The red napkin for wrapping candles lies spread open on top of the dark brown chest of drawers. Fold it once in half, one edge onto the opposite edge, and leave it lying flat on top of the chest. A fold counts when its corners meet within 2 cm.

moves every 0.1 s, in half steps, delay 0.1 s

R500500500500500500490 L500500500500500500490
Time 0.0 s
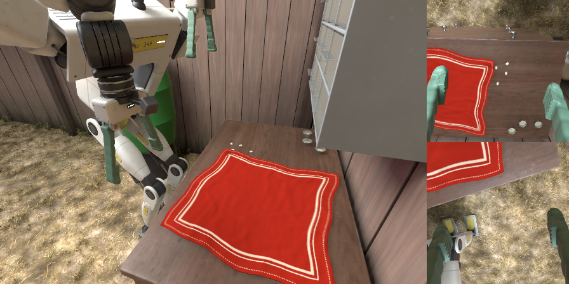C531 R455574348500600500454500411124e388469336 L492527434500600500546500589124e506446507

R503504497500498500500 L503512497500490500500e501502498
R507512495500492500479 L509530492502472501479e503504497
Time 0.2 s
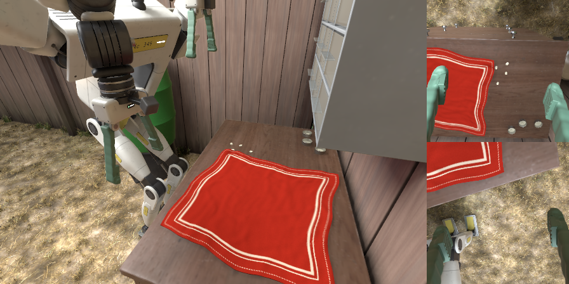C531 R455575348500600500454500411124e388469336 L492528434500600500545500589124e506446507

R512522492500486500500 L516552487500454503500e517520488
R519528487500484500478 L520568483499442504478e537542481
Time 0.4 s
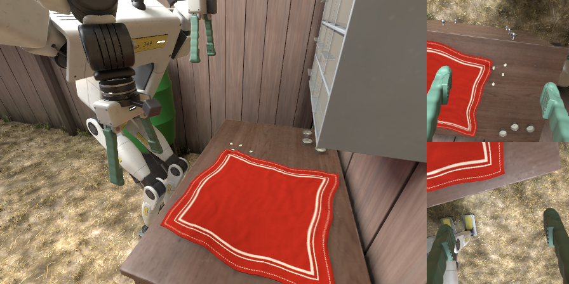C531 R456576348500600500458500409109e389469335 L493532433500600500532500595109e506446506

R521530487500482500500 L522578479501436506500
R521530487500480500489 L525580479499434504489
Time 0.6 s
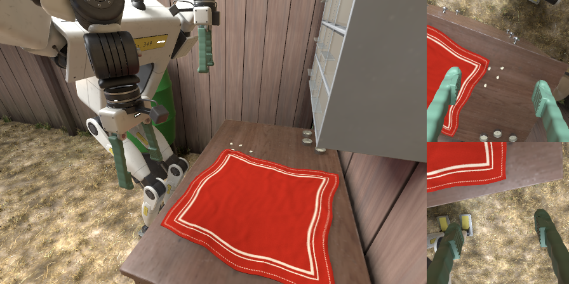C531 R458580346500600500464500407094e392470335 L495540431498600500509500600093e510451504

R519530487500480500500 L522580479497432503500e538554482
R516530487500482500486 L521578481497432503486e531546487
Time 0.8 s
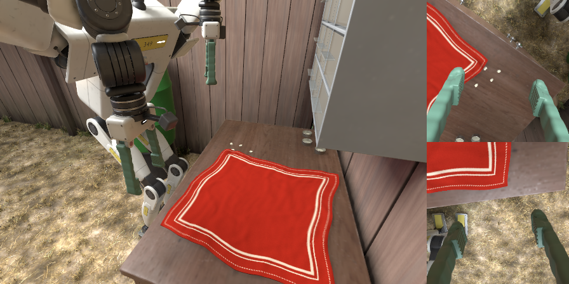C531 R460583345500600500471500404083e395471335 L498549429496600500483500599083e515458501

R517530488498482499500 L521578481497434503500e533554486
R519532487498482499486 L522580479497434503486e536562488
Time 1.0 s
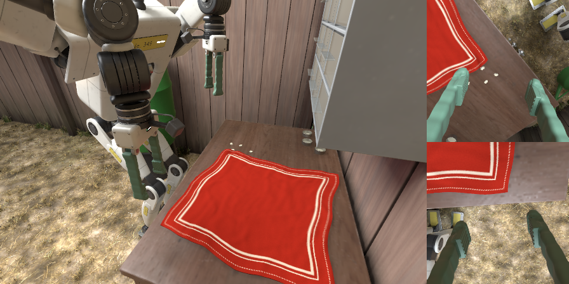C531 R462586343499600500478500402072e398472335 L500558427495600498458500591072e519463499

R519532487501482498500 L525580479497432503500
R519532487500482500487 L525578479496432502487
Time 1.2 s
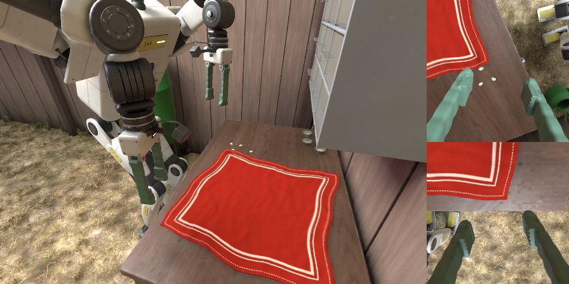C531 R464590342500600500485500401062e401474334 L503567424495600496437500577062e522470498

R517532488498480499500 L522578479496432502500
R515532492500480500487 L521578481496434502487
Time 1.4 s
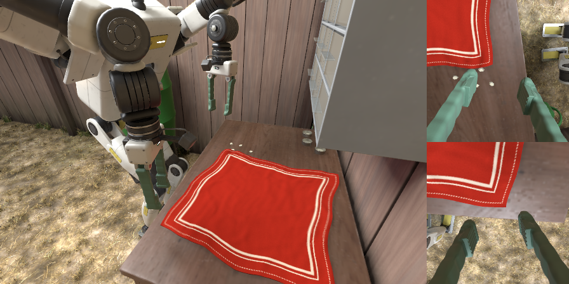C531 R466594340499600500492500400052e404475334 L505576422495600494419500558052e526478496

R513534490500482500500 L520580483494434501500
R513536490500482500487 L520580483494432501487
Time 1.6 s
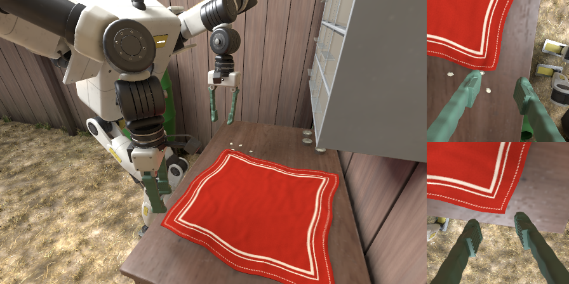C531 R468597339499600500500500400042e407477334 L508584420496600491407500536041e529485495

R511534493500482497500 L516578484494432501500
R507532495500482497500 L510574491496434499500
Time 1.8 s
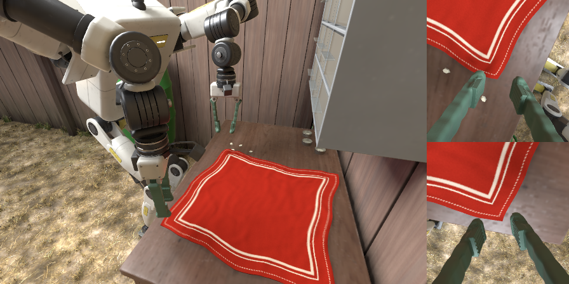C531 R469601338499600500507500400032e410478334 L510593418498599489401500510031e531493494

R503528497500484500500 L504562495496442499500
R501522498500486500500 L503548497497456497500
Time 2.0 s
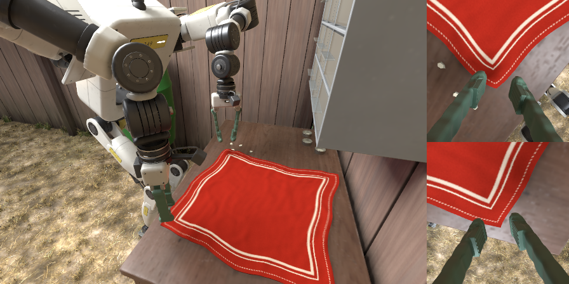C531 R470605338500600500514500401032e411480334 L511601417501599488401500486031e531500493

R502512501 L501528498498474499500
L500510500
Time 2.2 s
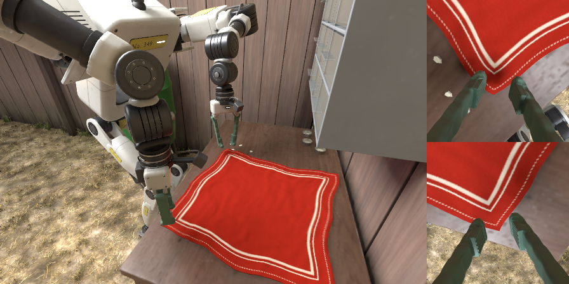C531 R470607338500600500519500402032e413481333 L511606417504599487404500471031e532505492

R500500500
L499500502500500500500
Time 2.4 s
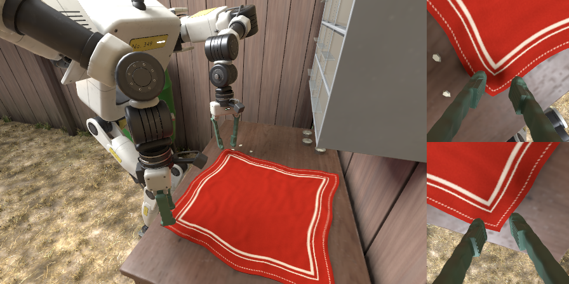C531 R470607338500600500519500402032e413482333 L511607417504599487405500469031e532506492

hold
R500500500
R500512500 L501512498
